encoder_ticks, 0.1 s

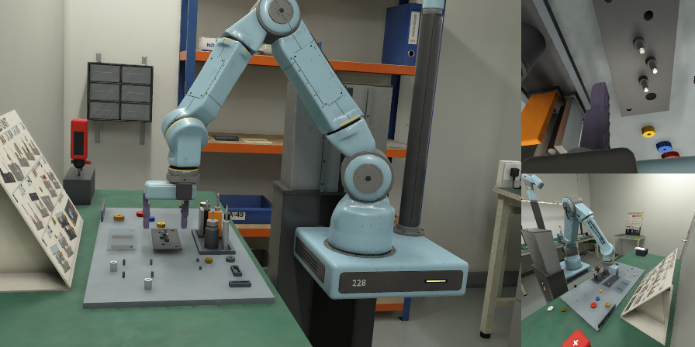R joints 110 30 27 122 -35 38 -74, 71 -419 56, 0 0 -100, 1 -100 0, 67. Torso joints 497. Base. Camera 1244 -527 383, -96 23 -18, 22 97 6
3299,2394,2360,3438,1645,2483,1204,67,497,0,0,2048

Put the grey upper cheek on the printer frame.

3294,2400,2355,3439,1642,2474,1212,67,497,0,0,2048
